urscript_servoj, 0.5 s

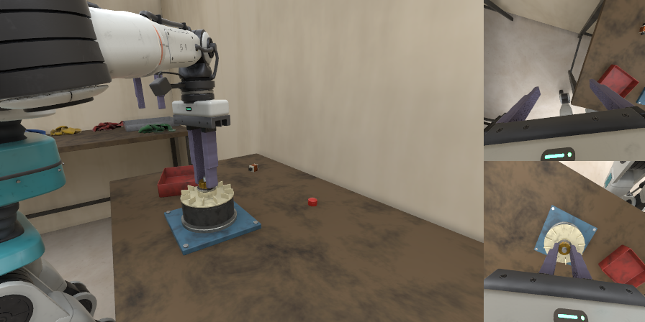R joints 95 98 -88 127 94 -96 -145, 298 -423 105, 0 0 -100, 10 100 0, 29. L joints 126 15 -114 76 126 -87 52, 500 80 239, 0 0 -100, 0 -100 0, 128. Torso joints 345. Base. Camera -35 -801 292, 74 61 -29, 63 -78 -5
servoj([1.6619, 1.7037, -1.5314, 2.2129, 1.6377, -1.6826, -2.5295]) # right
rq_move(197) # right
servoj([2.1908, 0.2700, -1.9900, 1.3195, 2.2028, -1.5256, 0.9064]) # left
rq_move(0) # left
set_torso([0.345])
set_base([0.000, 0.000, 0.0000])

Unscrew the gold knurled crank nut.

servoj([1.7428, 1.7037, -1.6082, 2.2129, 1.6322, -1.6924, -2.1991]) # right
rq_move(172) # right
servoj([2.1886, 0.2712, -1.9874, 1.3206, 2.1998, -1.5260, 0.9080]) # left
set_base([0.000, 0.000, 0.0001])
